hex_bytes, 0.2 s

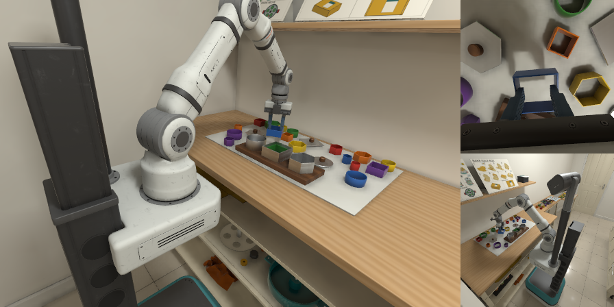R 219 354 1023, 0 100 0, 94 0 -34, 41. Base. Camera 433, 2 43 90, 100 -4 0

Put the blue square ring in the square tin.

62987C6EB7FE805980992800800800
